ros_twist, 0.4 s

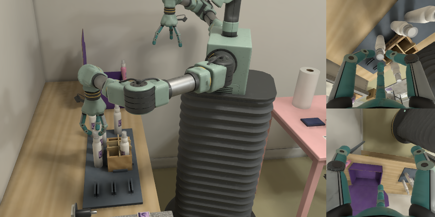R 342 -342 369, 0 0 -100, 0 100 0, 142, tips 0 -82 147, 71 41 147, -71 41 147. L 502 339 189, 0 0 -100, 11 -99 0, 30, tips 0 22 147, 20 -12 146, -20 -12 147. Base. Camera 32 1379 905, 16 -86 -48, -98 -20 3

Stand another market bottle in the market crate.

right_twist: {linear: {x: 0.000, y: 0.000, z: 0.000}, angular: {x: 0.00, y: 0.00, z: 0.00}}
right_gripper: {position: 0.142}
right_thumb: {thumb_x: 0.000, thumb_y: 0.000, thumb_z: 0.000}
right_index: {index_x: 0.000, index_y: 0.000, index_z: 0.000}
right_middle: {middle_x: 0.000, middle_y: 0.000, middle_z: 0.000}
left_twist: {linear: {x: 0.003, y: 0.000, z: -0.022}, angular: {x: 0.00, y: 0.00, z: 0.00}}
left_gripper: {position: 0.016}
left_thumb: {thumb_x: 0.000, thumb_y: -0.017, thumb_z: 0.000}
left_index: {index_x: -0.012, index_y: 0.006, index_z: 0.000}
left_middle: {middle_x: 0.015, middle_y: 0.008, middle_z: 0.000}
cmd_vel: {linear: {x: 0.000, y: 0.000}, angular: {z: 0.000}}
